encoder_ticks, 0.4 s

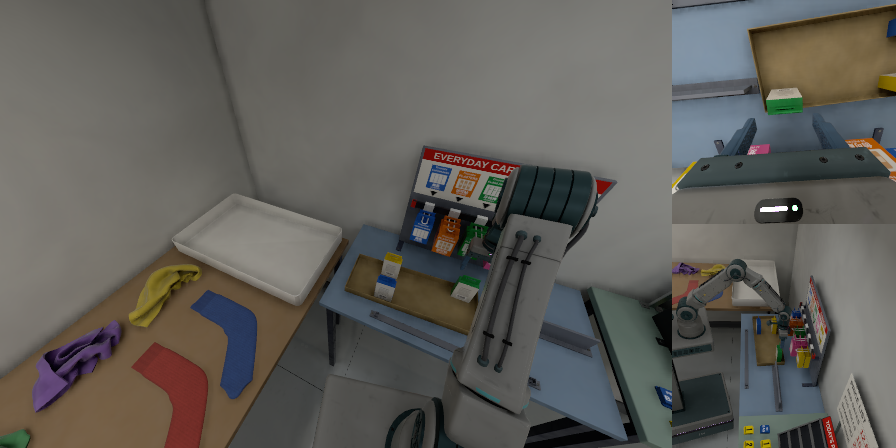R joints 13 42 -13 94 12 46 -17, 568 -205 163, -1 1 -100, 24 97 0, 80. Torso joints 559. Base. Camera 6 166 816, 72 14 -68, 20 -98 0
2194,2525,1899,3121,2186,2571,1853,80,559,0,0,2048

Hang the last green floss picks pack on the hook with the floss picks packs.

2197,2542,1904,3124,2191,2551,1850,80,559,0,0,2048
